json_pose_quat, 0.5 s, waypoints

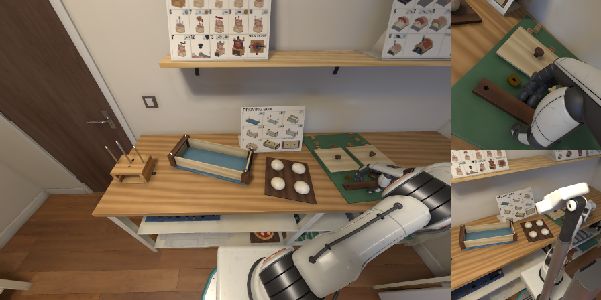R 481 -604 911, 0 0 -100, 99 11 0, 48, tips 21 32 176, 34 100 178, 8 101 178, -14 57 94, -31 55 85. Base. Head 0 44. Camera 23 154 1615, 72 0 -69, 0 -100 0
{"arm": {"position": [0.481, -0.604, 0.911], "rotation": [0.001, -0.667, -0.745, -0.002], "gripper": 0.048, "thumb": [0.021, 0.032, 0.176], "index": [0.034, 0.100, 0.178], "middle": [0.008, 0.101, 0.178], "ring": [-0.014, 0.057, 0.094], "little": [-0.031, 0.055, 0.085]}, "base": [0.000, 0.000, 0.000], "head": [0.001, 0.767]}

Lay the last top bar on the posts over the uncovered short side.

{"arm": {"position": [0.481, -0.604, 0.907], "gripper": 0.020, "thumb": [0.021, 0.038, 0.177], "index": [0.034, 0.089, 0.178], "middle": [0.009, 0.091, 0.178], "little": [-0.030, 0.055, 0.085]}}
